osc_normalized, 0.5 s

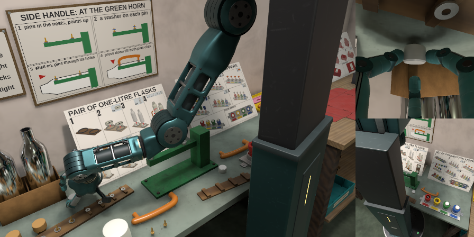R 440 370 779, 65 23 -73, 6 94 35, 38, tips 0 -25 154, 22 13 153, -27 16 152. Base. Camera -327 627 1391, 63 -64 -44, -73 -68 -5

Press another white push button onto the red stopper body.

[0.040, -0.096, -0.001, -0.005, -0.033, -0.334, 0.69, 0.000, 0.000, 0.000, 0.000, 0.000, 0.000, 0.000, 0.000, 0.000, 0.000, 0.000, 0.000]
